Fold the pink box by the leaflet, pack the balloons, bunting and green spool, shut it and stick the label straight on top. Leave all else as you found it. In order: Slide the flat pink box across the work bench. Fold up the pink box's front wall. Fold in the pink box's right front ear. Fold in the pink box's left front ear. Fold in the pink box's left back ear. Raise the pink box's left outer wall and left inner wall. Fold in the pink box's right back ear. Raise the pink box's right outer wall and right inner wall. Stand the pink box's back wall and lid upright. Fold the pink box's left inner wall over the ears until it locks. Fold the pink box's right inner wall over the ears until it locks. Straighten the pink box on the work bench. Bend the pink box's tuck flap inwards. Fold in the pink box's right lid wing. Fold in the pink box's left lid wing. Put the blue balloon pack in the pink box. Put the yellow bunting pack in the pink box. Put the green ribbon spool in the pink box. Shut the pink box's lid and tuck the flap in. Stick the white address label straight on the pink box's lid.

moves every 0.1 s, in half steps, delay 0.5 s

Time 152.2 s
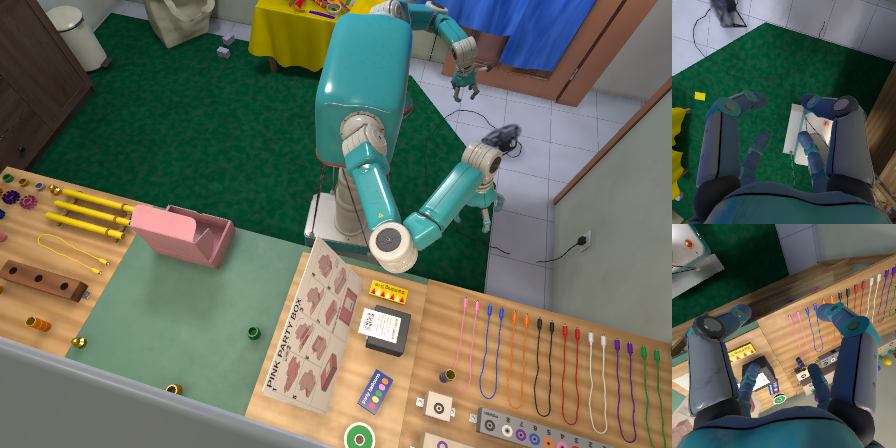C562 R602734382526596486514482403092t500447623i553500623m500553623r447500623e535704343 L634778539530595505567482428054t500534623i533500623m500467623r466500624e598745607

B536524458
B528523461
R494500501 B520522464
B512522468
hold
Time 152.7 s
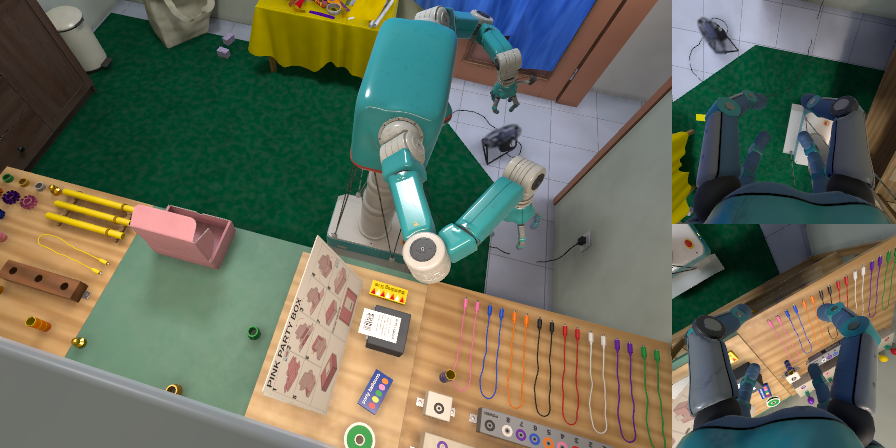C562 R623734370524596484506482402092t500447623i553500623m500553623r447500623e553704337 L667778525530595502560483422054t500534623i533500623m500467623r466500624e639745594

hold
hold
R502502501
hold
R500502500
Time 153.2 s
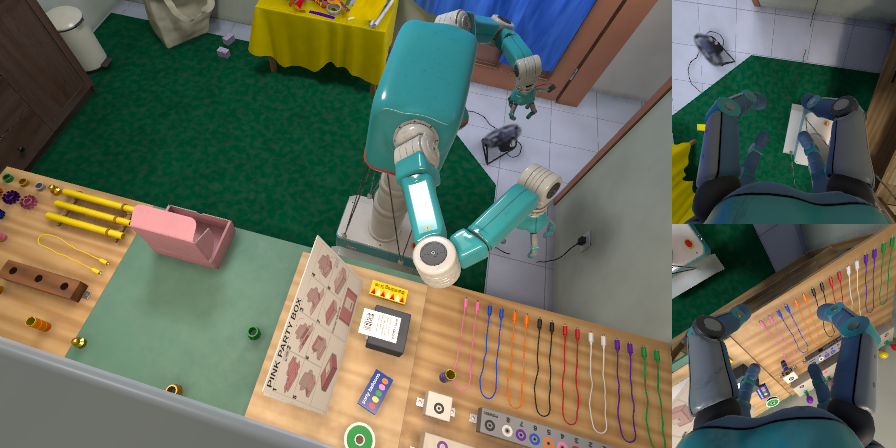C562 R627734364523596482500482402092t500447623i553500623m500553623r448500623e558704334 L680778516531595500556482419054t500534623i533500623m500467623r466500624e657745587

hold
hold
L499502502
hold
R481510485501512498500t500492500i508500500m500508500r492500500 B500500500
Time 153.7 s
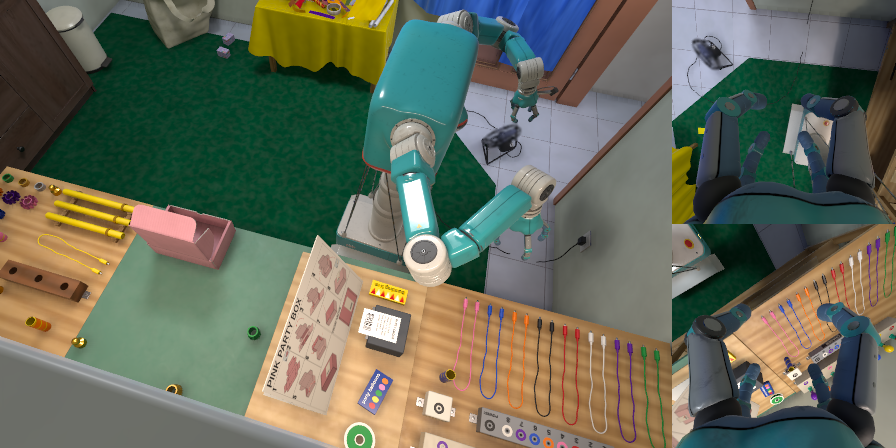C562 R624734363523596482498482402092t500447623i553500623m500553623r447500623e553704335 L681778514531595500554482418054t500534623i533500623m500467623r466500624e661745584

R450524455506534499500t500486500i513500500m500513500r486500500
R431532441508548498500t500488500
R430530442507548497500 L496500499
R440528449506544499500i503500500e431362572
R441530444508550498500e456392571
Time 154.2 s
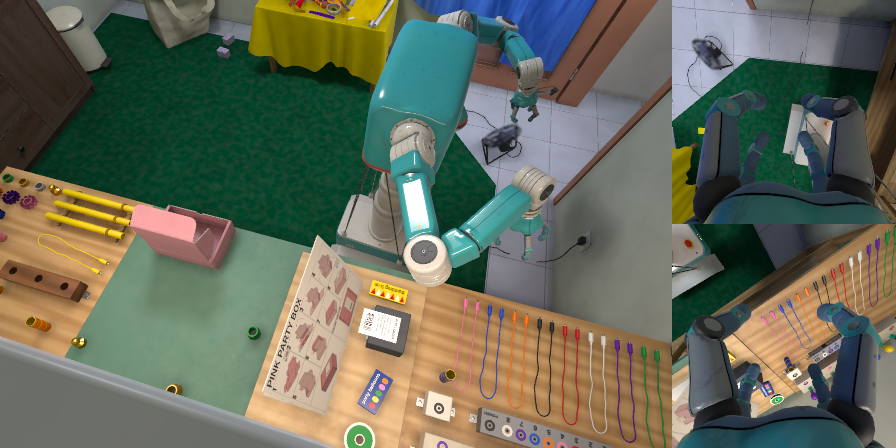C562 R624734363523596482497482402092t500447623i553500623m500553623r447500623e554704335 L681778514531595500554482418054t500534623i533500623m500467623r466500624e661745585

R431534433512560496500e464420562 L500502500
R423536431512562496500e477444550 L497500501
R424536433511564498500
R429536434511564498500
R429536434512562496500
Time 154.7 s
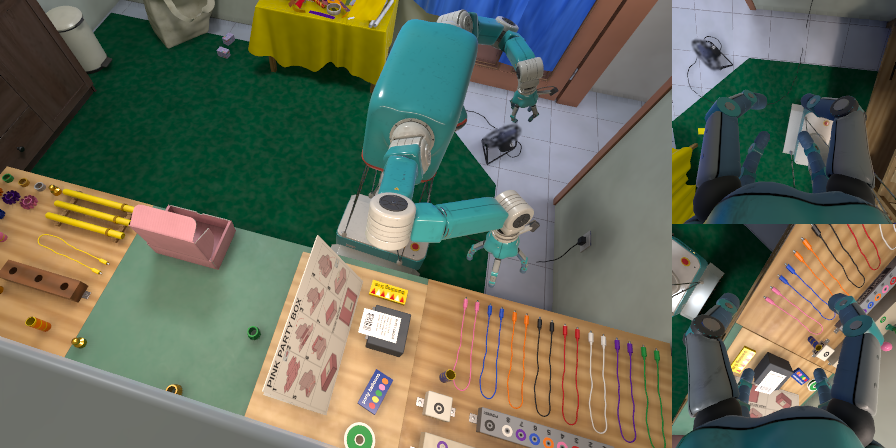C562 R608742348516597480456489411117t500434623i566500623m500565623r434500623e530679346 L681778514531595500554482418054t500534623i533500623m500467623r466500624e661745584

R426536435511564495500
R426536435509564497500
R427536436509564497500
R427536436509564497500
R427536436507564497500
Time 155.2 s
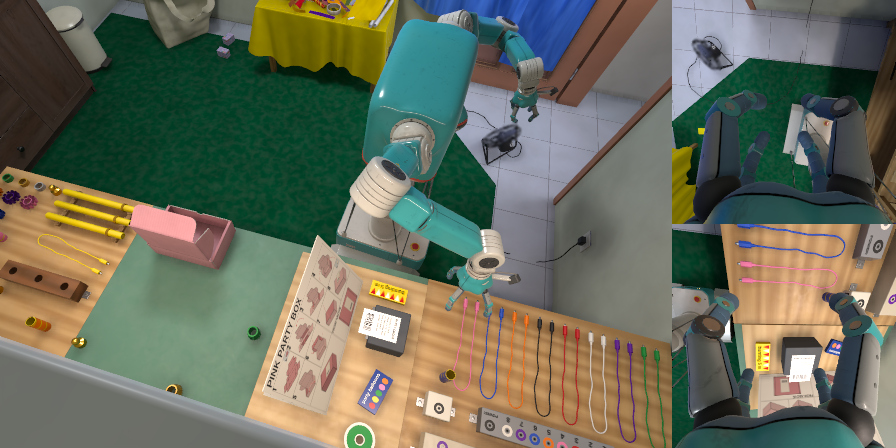C562 R588751330508599485413500450118t500434623i566500623m500565623r434500623e524665358 L681778514531595500554482418054t500534623i533500623m500467623r466500624e661744584

R425536436507564497500
R425536436507564497500
R425536436507566497500
R427536436506566499500
R427536436506564499500
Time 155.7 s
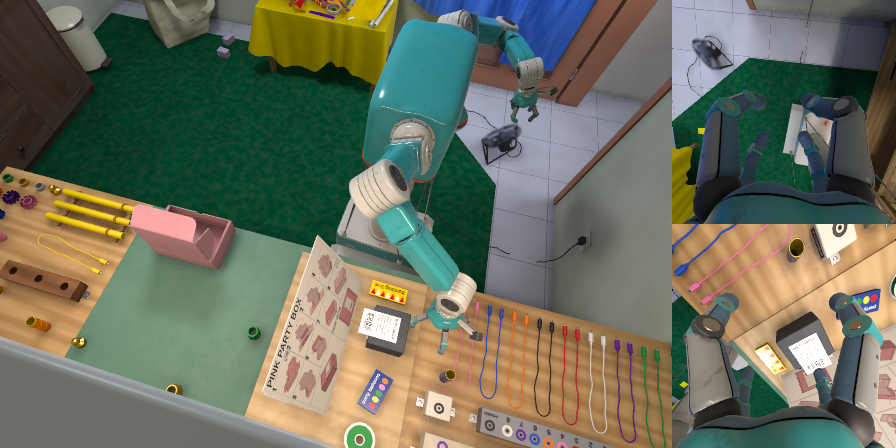C562 R569761312505599491401506509118t500434623i566500623m500565623r434500623e524666357 L681778514531595500554482418054t500534623i533500623m500467623r466500624e661744585

R428536438504564501500
R430534440504566501500
R435534443503562502500
R441538447503558502500
R459550464503540502500
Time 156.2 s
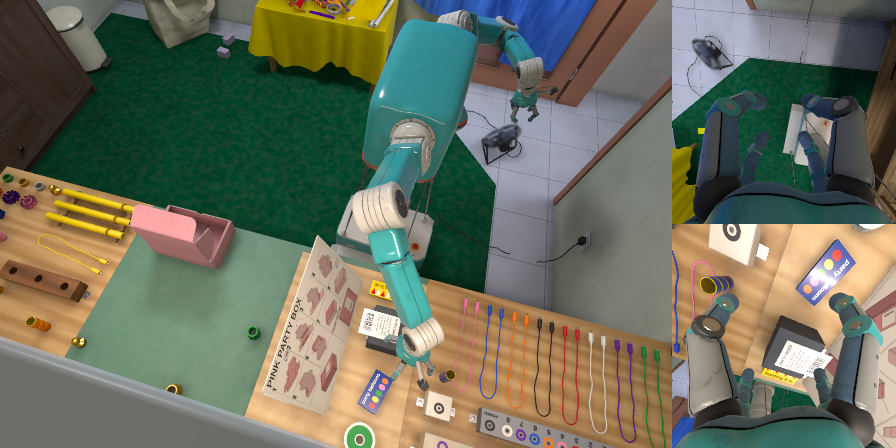C562 R549770294503600496425505566118t500434623i566500623m500565623r434500623e525674351 L680778514531595500554482418054t500534623i533500623m500467623r466500624e661744585

R479566484502520501500
R493574496 L500502500
R497576501
R497556501
hold
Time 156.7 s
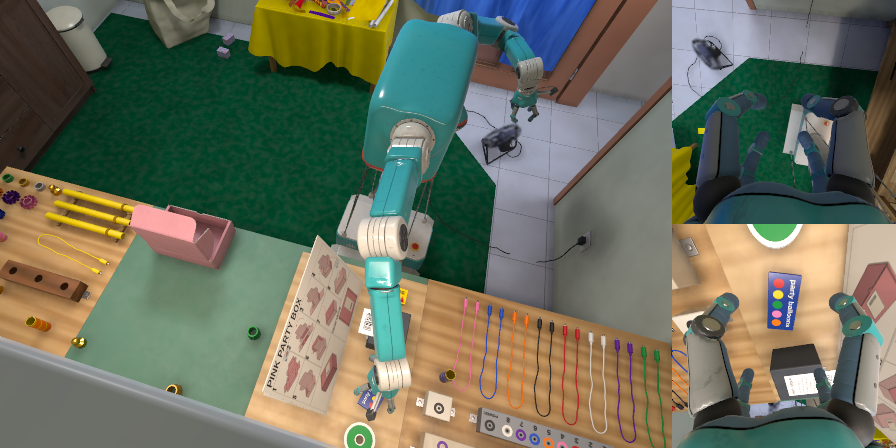C562 R533780278501600500472500596118t500434623i566500623m500565623r434500623e528690342 L680778514531595500554482418054t500534623i533500623m500467623r466500624e661744585

hold
hold
R500502500
hold
hold
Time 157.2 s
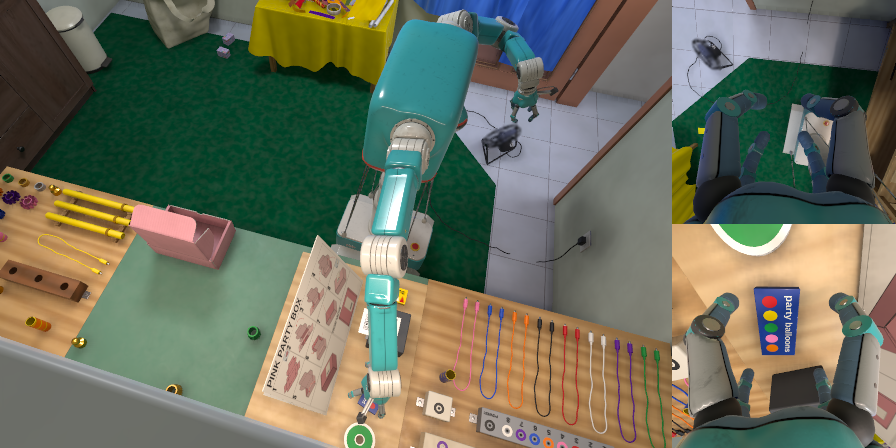C562 R531797277500600501477499597118t500434623i566500623m500565623r434500623e530706338 L680778514531595500554482418054t500534623i533500623m500467623r466500624e661744584

R500502500
hold
hold
hold
R512522503500502500500
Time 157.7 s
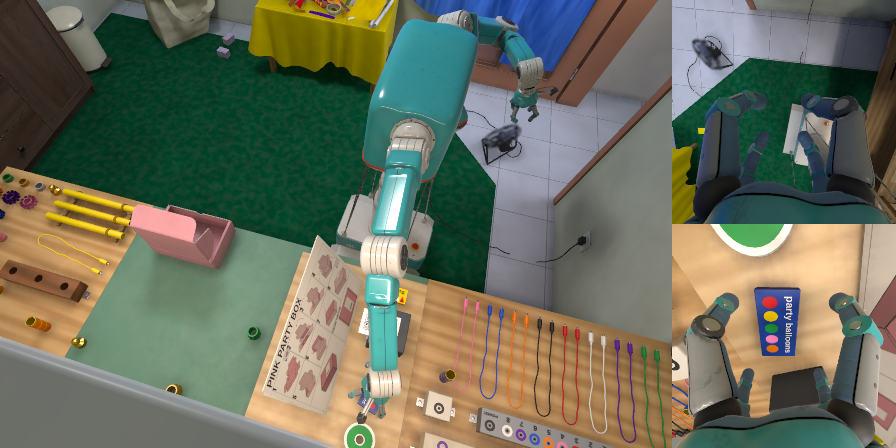C562 R531796277500600500477500597118t500434623i566500623m500565623r434500623e530706338 L680778514531595500554482418054t500534623i533500623m500467623r466500624e661744584

R521544504500504500500
R517554504
R504552501
R499544502
R499534502
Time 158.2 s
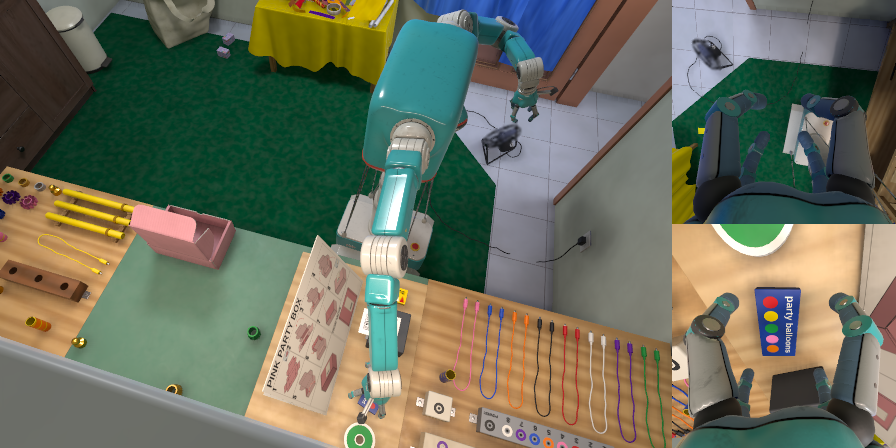C562 R532797277500600500477500597118t500434623i566500623m500565623r434500623e530706338 L680778514531595500554482418054t500534623i533500623m500467623r466500624e661744584

R499520502
hold
hold
R498502499t500505500i496500500m500496500r504500500
Rt500512500i488500500m500488500r512500500
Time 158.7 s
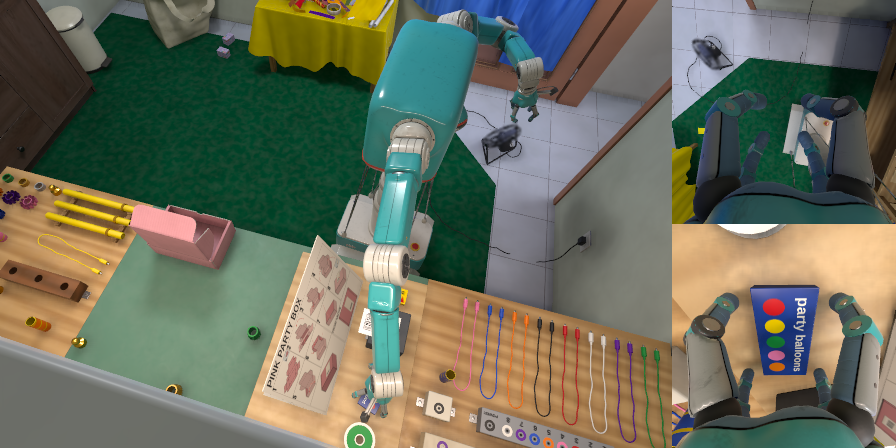C562 R535809277500600500478500598118t500434623i566500623m500565623r434500623e533715337 L680778514531595500554482418054t500534623i533500623m500467623r466500624e661745584

Rt500512500m500488500
Rt500509500i489500500m500488500r512500500
Rt500505500i489500500m500488500r512500500
Rt500504500i488500500m500489500r513500500
Rt500505500m500495500r512500500
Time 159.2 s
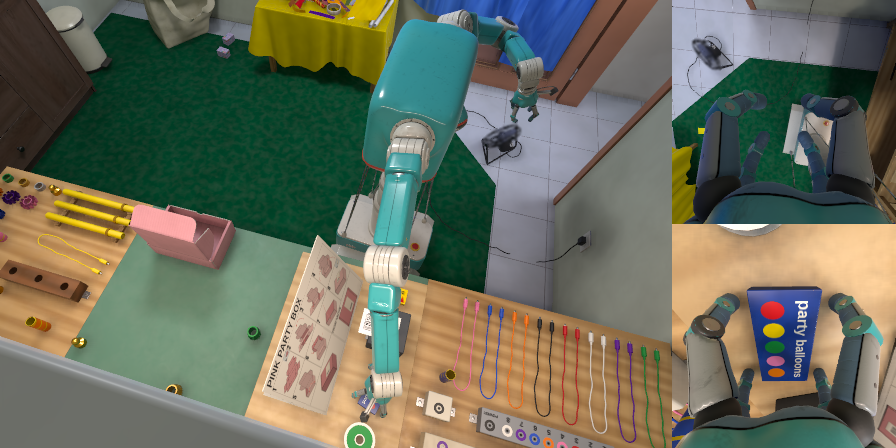C562 R535811277500600500478500598114t500436623i564500623m500564623r435500623e533717337 L680778514531595500554482418054t500534623i533500623m500467623r466500624e661744584

Rt500507500i495500500m500499500r501500500
Rt500499500i499500500m500499500r502500500
Rt500499500i493500499m500492499r508500500
Rt500503500i488500499m500486499r514500500
Rt500507500i485500498m500484498r517500499
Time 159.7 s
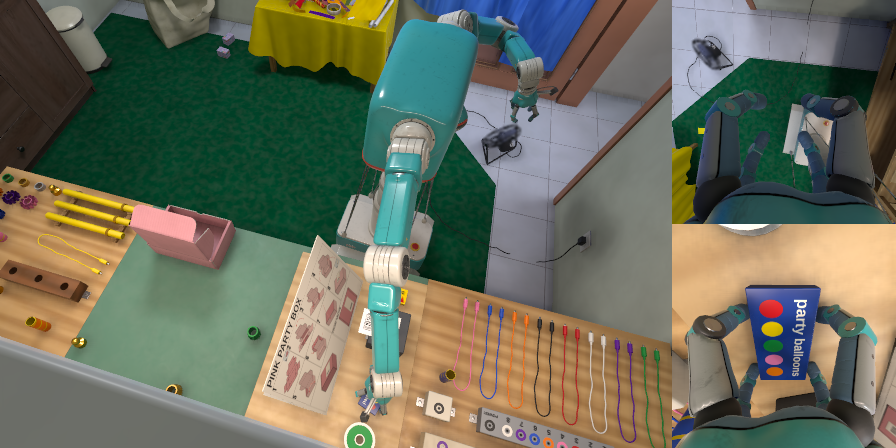C562 R535810277500600500478500598085t500448623i547500623m500547623r449500623e533717337 L681778514531595500554482418054t500534623i533500623m500467623r466500624e661744584

Rt500508500i488500499m500486499
hold
hold
hold
hold
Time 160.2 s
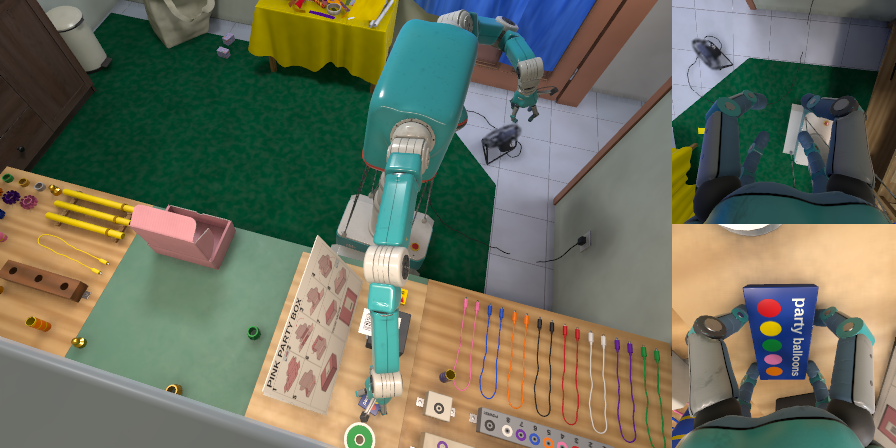C562 R535810277500600500478500598083t500448623i544500623m500545623r450500623e533717337 L681778514531595500554482418054t500534623i533500623m500467623r466500624e661744584

hold
hold
hold
Rm499487498
Ri489499499m499487498r516499499e489502505
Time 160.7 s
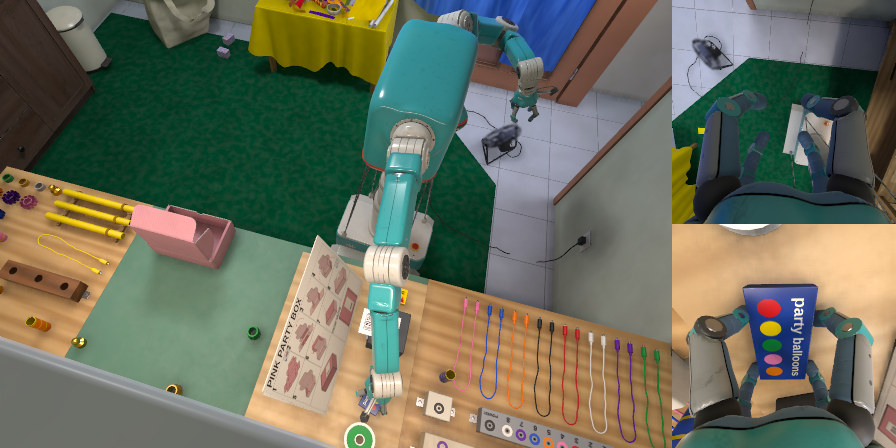C562 R535810277500600500478500598081t500449623i544500623m500544623r451500623e533717337 L681778514531595500554482418054t500534623i533500623m500467623r466500624e661744584

Ri489499499m498487498r516499499
R497504501i489499499m498487499r516499499e481510507 L498500499
Ri489499499m498488499r516499499e480510508
Ri489499499m498487499r515499499e483510508
R497504501i489499498m498487498r515499499e485514505
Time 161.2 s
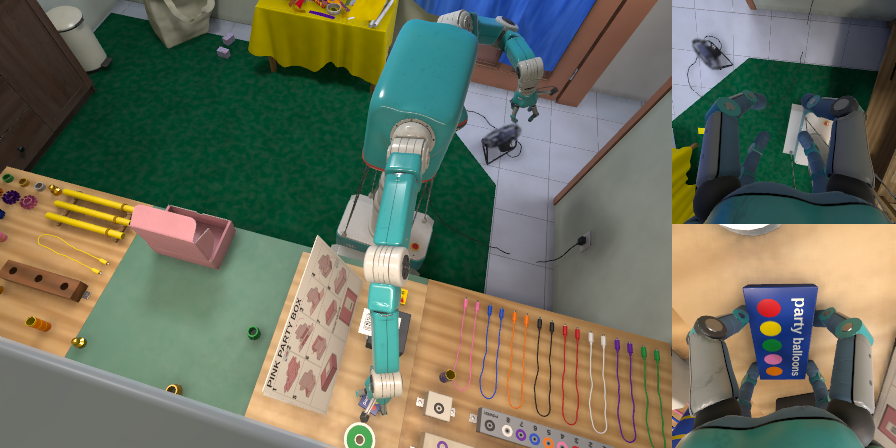C562 R535810277500600500478500598081t500449623i544500623m500544623r451500623e533717337 L681778514531595500554482418054t500534623i533500623m500467623r466500624e661744584

R497504501500502500500i489499498m498487498r515499499e483512508
Ri489499499m498487498r515499499e483514508
R497504501i489499499m498487498r516499499e483518508
Ri489499499m497487498r515499499e485516509
R497504501i489499499m497487498r515499499e486518507
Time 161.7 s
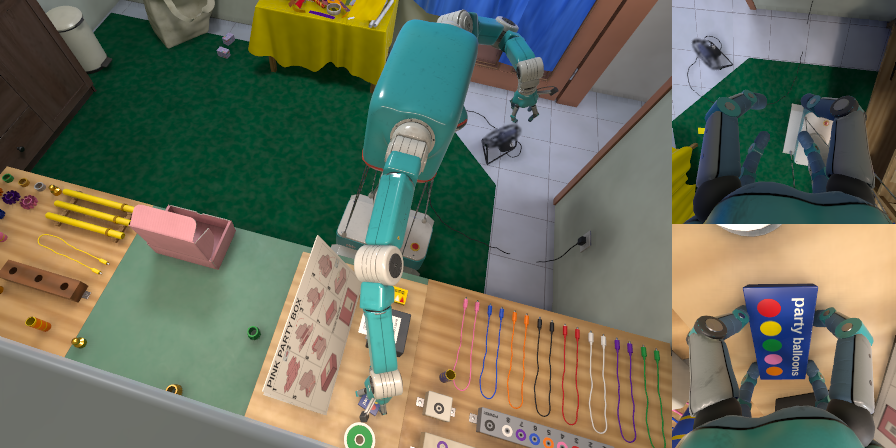C562 R535810277500600500478500598081t500449623i544500623m500544623r451500623e528720339 L680778514531595500554482418054t500534623i533500623m500467623r466500624e661745584

Ri489499499m497488499r515499499e486520510
R497504501i489498499m497488499r515498499e486524510
R497504501i489498499m497488499r515498499e489524510
Ri489498499m497487498r515498499e491524511
R499506502i489498499m497487498r515498499e492526509
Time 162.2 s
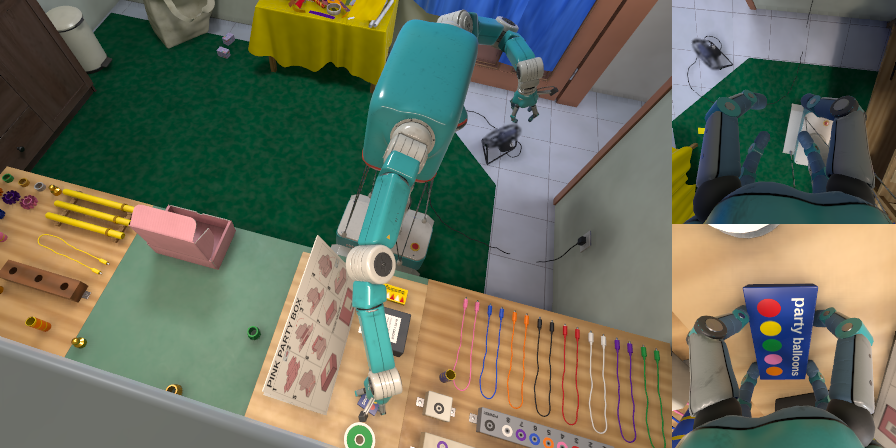C562 R535810277501600500478500598081t500449623i544500623m500544623r451500623e524724341 L680778514531595500554482418054t500534623i533500623m500467623r466500624e661745584

Ri489498499m497487498r515498499e493528510
R498506503502502501500i490498499m497488499r515498499e497530512
Ri490498499m497488499r515498499e500532512
Ri490498499m497488499r515498499e502532511
R498508503i490498499m497488498r515498499e505532511
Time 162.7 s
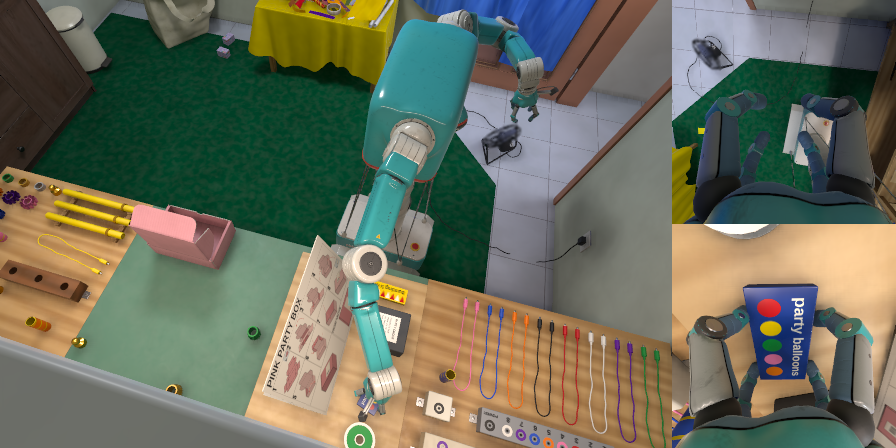C562 R535810277501600500478500598081t500449623i544500623m500544623r451500623e521730343 L680778514531595500554482418054t500534623i533500623m500467623r466500624e661744584

Ri490498499m497488498r515498499e508534510
Ri490498499m497488498r515498499e511534509
Ri490498499m497488499r515498499e512530508
R499508504i490498499m497488499r515498499
Ri490498499m496488499r515498499
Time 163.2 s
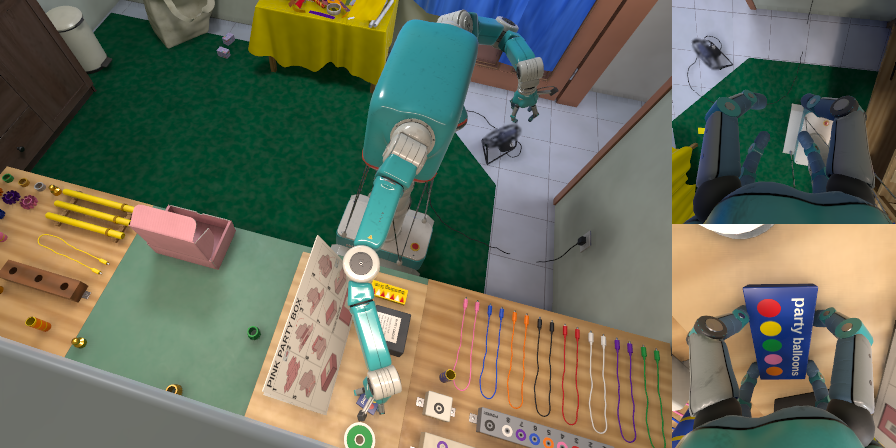C562 R535810277501600500479500598081t500449623i544500623m500544623r451500623e520738346 L680778514531595500554482418054t500534623i533500623m500467623r466500624e661745584

Ri490498499m496488499r515498499
Ri490498499m496488499r515498499
Rt500507500i490498499m496488498r515498499
R499502502i491498499m496488498r515498499
R499484502i491498499m496488498r515498499
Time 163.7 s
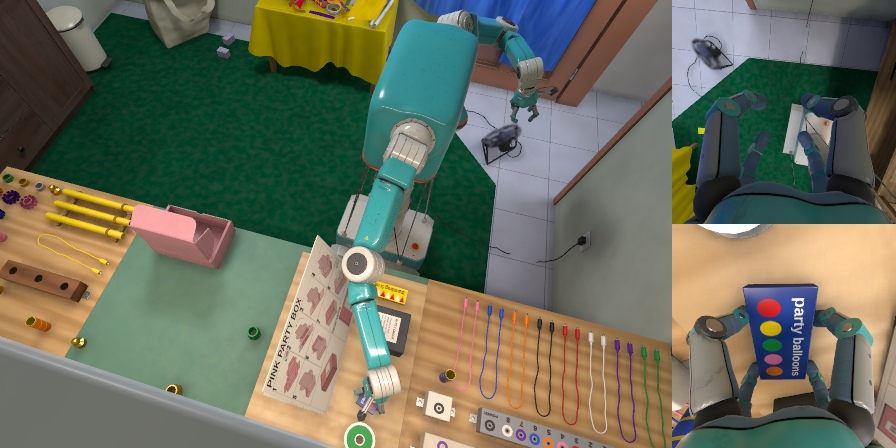C562 R535810277501600499479501598081t500449623i544500623m500544623r451500623e521745348 L680778514531595500554482418054t500534623i533500623m500467623r466500624e661745584

R503462499i491498499m496488499r515498499
R504444498i491498499m496488499r516498499
R503436499i491498499m496488499r516498499e484478499
R501426498i491498499m496488499r516498499e483472496
R504416501i491498499m496488499r515498499e482466495
R511412505500502500500t499507500i491498499m496488499r515498499e481466500
R523410508498506499500i491498499m496488499r516498499
R539412514498508496500i491498499m496488499r516498499
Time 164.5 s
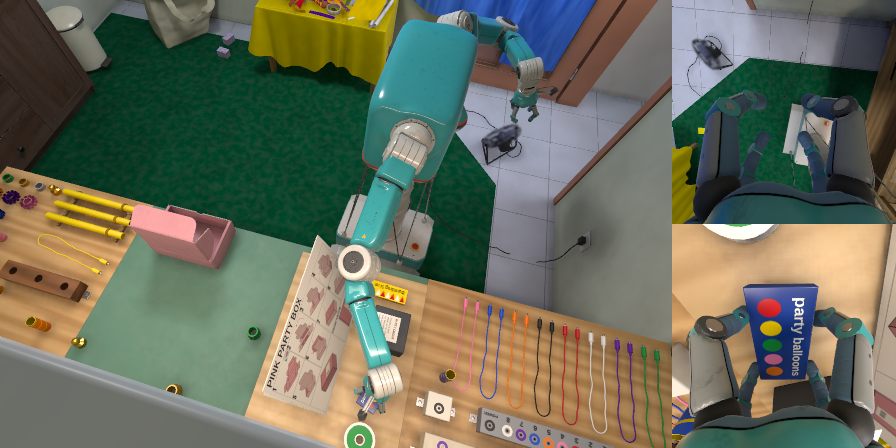C562 R535803277500600500479500598081t500450623i544500623m500545623r451500623e518742348 L680778514531595500554482418054t500534623i533500623m500467623r466500624e661745584

R552412520496510495500i491498499m496488498r516498498e485462497
R555412522496512495500i491498499m496488498r516498498e482444498
R557412523496514495500i491498499m496488498r515498498e483426496
R557414523496514495500i491498499m496488499r515498499e492424495
R556414525496512495500i491498499m496488499r515498499e499436494
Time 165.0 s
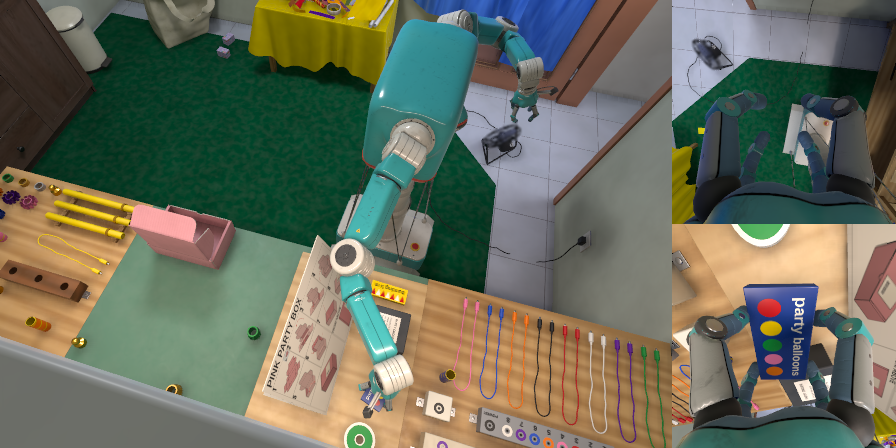C562 R537780279500600499481501598081t500450623i544500623m500545623r451500623e513734348 L680778514531595500554482418054t500534623i533500623m500467623r466500624e661744584

R555412522496512495500i491498499m496488499r515498499e509440494
R552414522498512496500i491498499m496488499r516498499e513446494
R552410522498510496500i491497499m496488499r516498499
R542424520498508496500i491497499m496488498r516498498
R521462509i491497499m496488498r515497498
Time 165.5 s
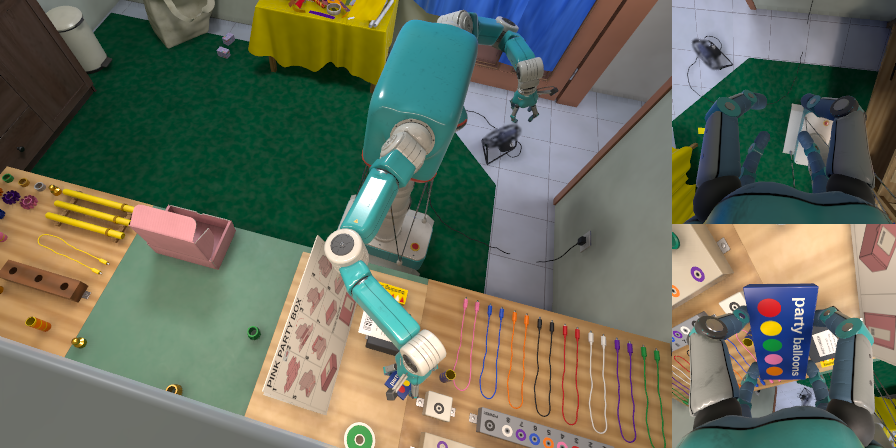C562 R551756285504600495492505600081t500450623i544500623m500545623r451500623e510718347 L680778514531595500554482418054t500534623i533500623m500467623r466500624e661745584

R504490501i491497499m496488498r515497498
Rt499508500i491497499m496488499r515497499
Ri491497499m496489499r515497499
R499502502i491497499m495489499r515497499
Ri491497500m495488499r516497499
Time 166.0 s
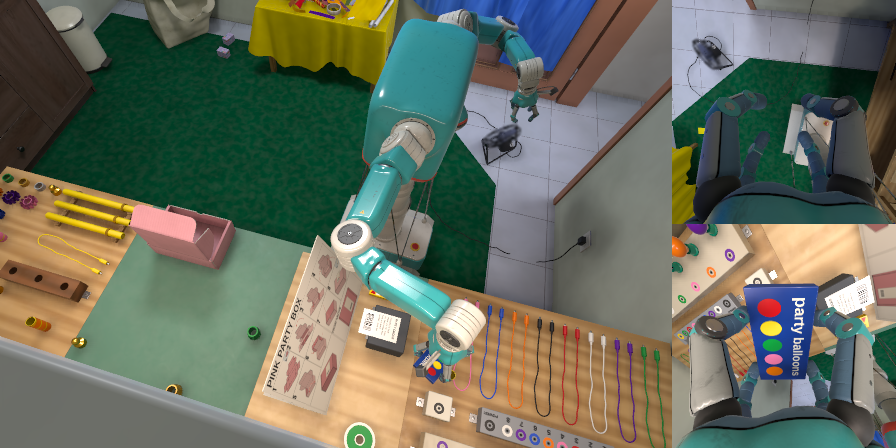C562 R565733291507599492502508600081t500450623i544500623m500545623r451500623e514705345 L680778514531595500554482418054t500534623i533500623m500467623r466500624e661744584

Ri491497500m495488499r516497499 B500500497
Ri491497499m495488499r516497499 B499500489
Ri491497499m495488499r516497499 B498500479
R494500501i491497499m495488499r515497499 B497500469
Ri491497499m495488499r516497499 B496499461
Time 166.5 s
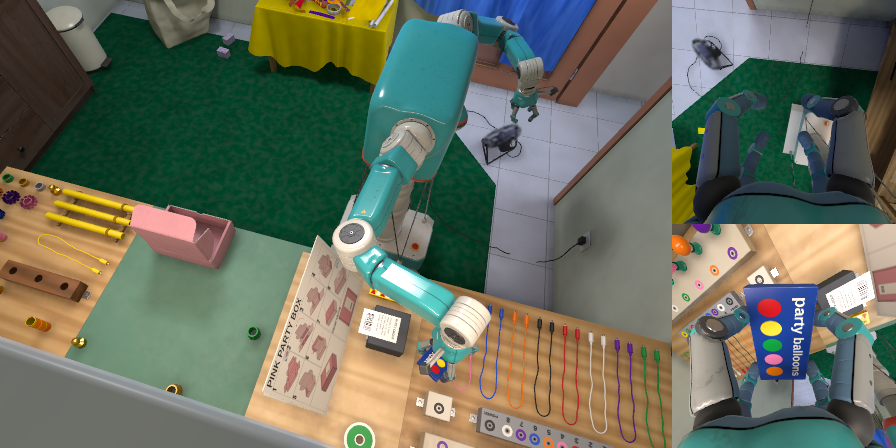C562 R566731291507599492503508600081t500450624i544500623m500545623r451500623e514705344 L680778514531595500554482418054t500534623i533500623m500467623r466500624e661744584

R497502501i491497499m495488499r516497499 L501502498 B496498453
Ri491497499m495488499r516497499 B495497444
R497502501i491497499m495488499r516497499 B495496436
Ri491497499m495488499r516497499 L497502501 B494495429
R497502501i491497499m495488499r516497499 L498502499 B493493424
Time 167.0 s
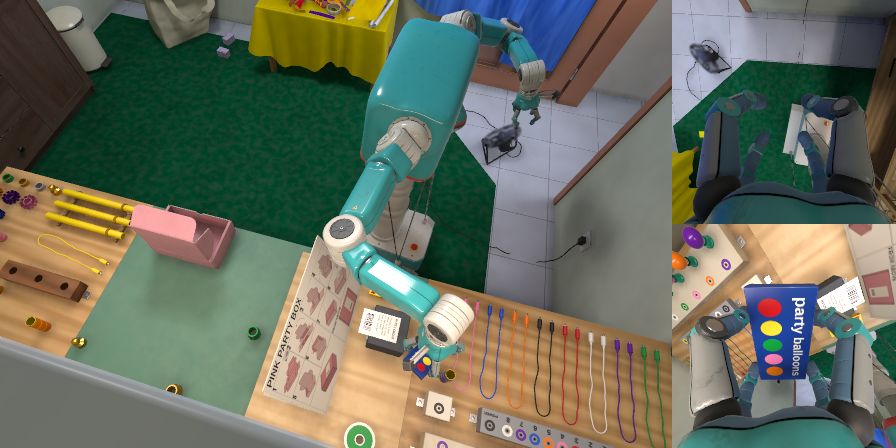C562 R555731293507599492508508599081t500450624i544500624m500545623r452500623e507705348 L681778509531595498550482415054t500534623i533500623m500467623r466500624e665744580

R500502500500502500500i491497499m495488499r516497499 B492492417
Ri491497499m495488499r516497499 B493491412
R499502502i491497499m495488499r516497499 L500502500 B493489408
Ri491497499m495488499r516497499 B494488406
Ri491497498m495488498r516497498 B495486404
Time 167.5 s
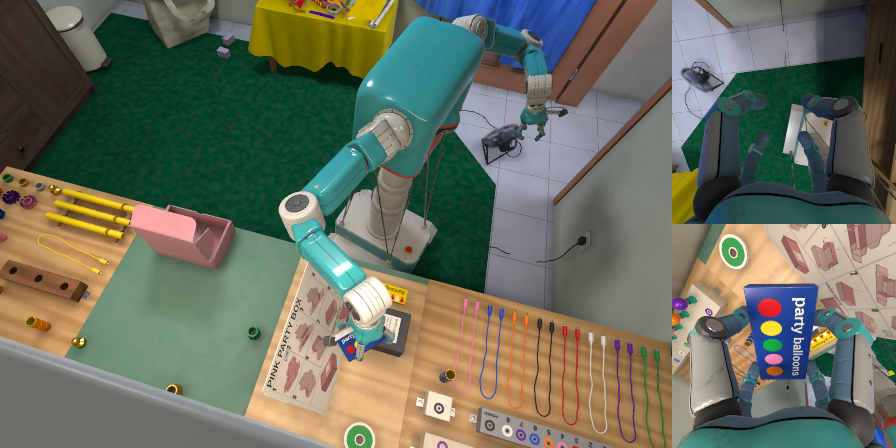C562 R517731301505599490527508596081t500450624i544500624m500545623r452500623e480705365 L683778489530595492533482407054t500534623i533500623m500467623r466500624e681744562

R499500502i491497498m495488498r516497498 B496484405
Ri491497499m495488498r516497498 B496483412
R501502498i491497499m495488498r515497498 B495482415
Ri491497500m495488499r515497499 B496480420
Ri491497500m495488499r515497499 B496478426
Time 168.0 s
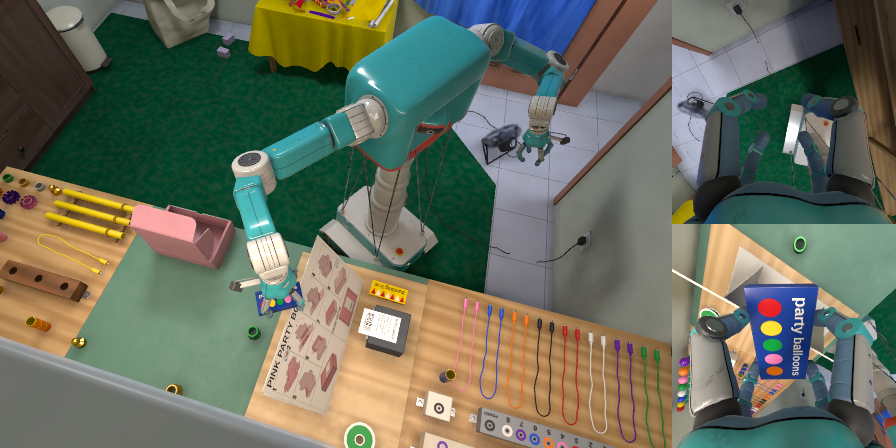C562 R467731326502599489553508585081t500450624i544500624m500545623r452500623e449705398 L678778462527595485506482402054t500534623i533500623m500467623r466500624e696744532

Ri491497500m495489499r515497499 B496477433
R501500498i491497499m495488498r516497498 B496476442
Ri491497499m495488499r516497499 B496475450
R501502498i491497499m495488499r516497499 L500502500 B496473461
R502504497500498500500i491497499m495488499r515497499 B497472469
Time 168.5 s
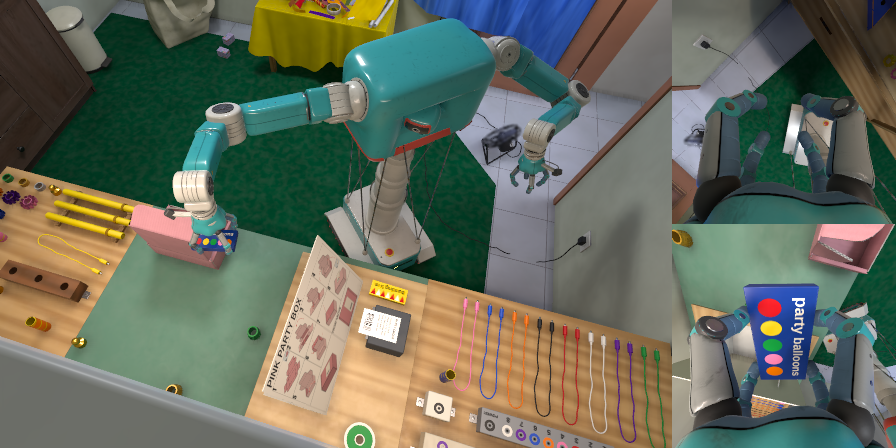C562 R424731365499599489575508566081t500450624i544500623m500545623r452500623e428705438 L665778434521595478478482404054t500534623i533500623m500467623r466500624e703744496

Ri491497499m495488499r515497499 L501502503 B498472477
Ri491497499m495488499r515497499
Ri491497499m495488499r516497499
R501500498i491497499m495488499r516497499
Ri491497499m495488499r516497499
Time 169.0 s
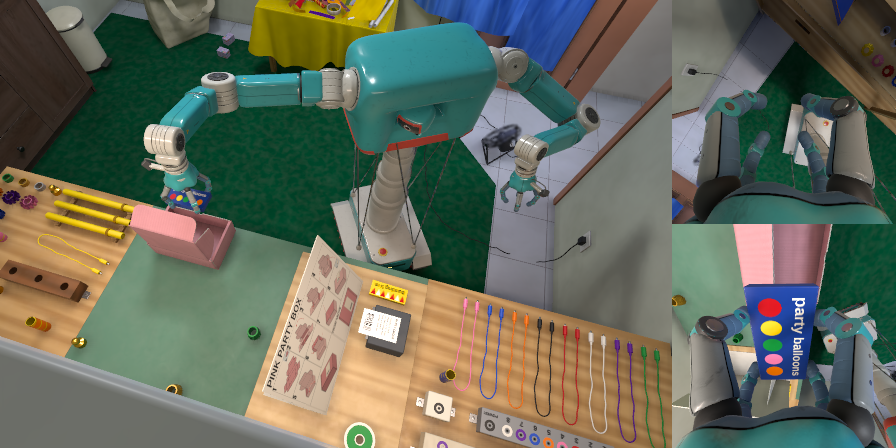C562 R404731394497599489586508551081t500450624i544500623m500545623r452500623e421705465 L654778417517595474460482410054t500534623i533500623m500467623r466500624e702744472

Ri491497499m495488499r515497499 L502502501
Ri491497499m495488498r515497498
Ri491497499m495488498r515497498
Ri491497499m495488498r516497498
Ri491497499m495488499r515497499
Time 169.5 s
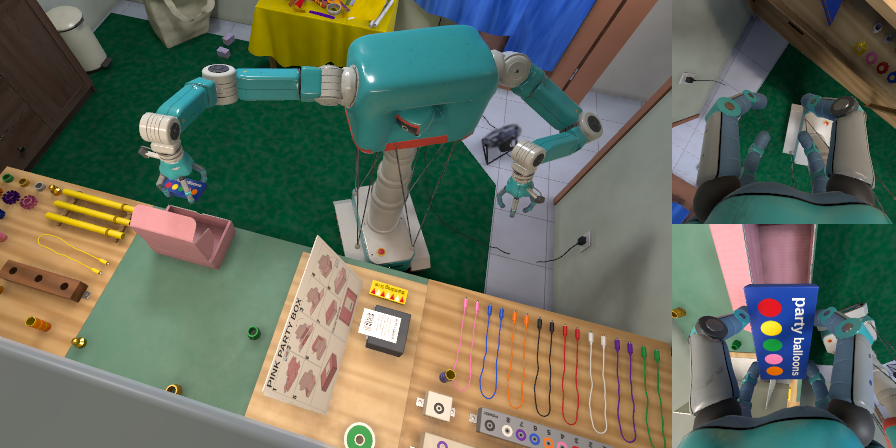C562 R400731400497599489587508548081t500450624i544500623m500545623r452500623e421705471 L651778413515595473456482412054t500534623i533500623m500467623r466500624e701744465

Ri491497499m495488499r515497499
R501504503i491497499m495488499r515497499 B500500500
R512528518499488504500i491497499m495488499r515497499e497512529
R527560532499476509500i491497499m495488499r515497499e496534557
R515584546498476506500i491497499m495488499r516497499e497546563 L497500501
